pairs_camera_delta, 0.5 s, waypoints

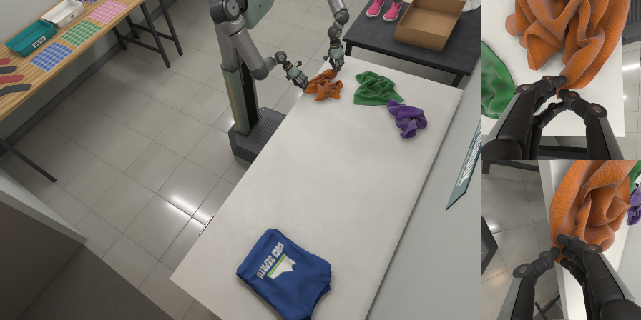R 396 -459 1946, 67 66 34, 48 -5 -87, 2, tips 0 -11 146, 23 3 148, 0 9 148, -23 4 148. L 579 -556 1894, 25 65 72, -52 -54 66, 1, tips 0 5 144, 23 0 143, 0 -14 149, -23 8 141. Base. Camera 2266, -14 -52 -84

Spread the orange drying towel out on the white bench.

R: position x=+0 y=+1 z=+1 rotation rx=+0.1 ry=-0.2 rz=+0.1 grip=-2 thumb thumb_x=+0 thumb_y=+27 thumb_z=-16 index index_x=+0 index_y=-15 index_z=-8 middle middle_x=+0 middle_y=-18 middle_z=-9 ring ring_x=+0 ring_y=-13 ring_z=-8 | L: position x=+0 y=+0 z=+0 grip=-1 thumb thumb_x=+0 thumb_y=-21 thumb_z=-13 index index_x=+0 index_y=+3 index_z=-2 middle middle_x=+0 middle_y=+21 middle_z=-8 ring ring_x=+0 ring_y=+0 ring_z=-1 | base forward=+0 left=+0 turn_left=+0.0
